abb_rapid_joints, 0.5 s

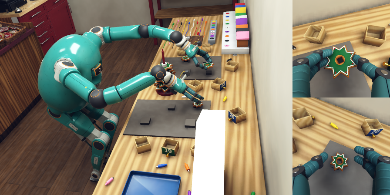R joints 95 61 -42 72 -114 59 -88, 787 -263 73, 70 20 -68, 41 -90 16, 55, tips 0 -37 145, 12 36 146, -12 36 147. L joints 115 38 -67 58 -124 59 -57, 814 59 74, 72 -12 -68, -27 -95 -12, 46, tips 0 32 145, 12 -26 146, -12 -36 147. Torso joints 349. Base. Camera 920 -1399 866, -27 79 -56, 96 23 -14
T_ROB_R: MoveAbsJ [94.7,61.2,-42.4,72.3,-113.7,59.3,-88.3], vmax, fine, tool0;
T_ROB_R: g_MoveTo 55.4;
T_ROB_R: Set_thumb [0.0,-36.9,145.1];
T_ROB_R: Set_index [11.5,35.6,146.4];
T_ROB_R: Set_middle [-11.5,35.6,146.8];
T_ROB_L: MoveAbsJ [115.1,37.8,-66.7,58.3,-123.9,59.1,-56.7], vmax, fine, tool0;
T_ROB_L: g_MoveTo 46.1;
T_ROB_L: Set_thumb [0.0,32.2,145.4];
T_ROB_L: Set_index [11.5,-26.3,146.1];
T_ROB_L: Set_middle [-11.5,-35.6,147.0];
Set_torso [349.1];
Set_base [0.0,0.0,0.0];

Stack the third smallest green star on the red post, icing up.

T_ROB_R: g_MoveTo 55.8;
T_ROB_R: Set_thumb [0.0,-36.6,145.4];
T_ROB_R: Set_index [11.5,35.6,146.5];
T_ROB_R: Set_middle [-11.5,36.0,146.8];
T_ROB_L: MoveAbsJ [121.9,40.4,-64.2,69.4,-118.5,70.3,-55.1], vmax, fine, tool0;
T_ROB_L: g_MoveTo 34.3;
T_ROB_L: Set_thumb [0.0,30.7,145.1];
T_ROB_L: Set_index [11.5,-29.9,146.1];
T_ROB_L: Set_middle [-11.5,-30.1,146.0];
Set_base [-0.1,-0.2,0.0];
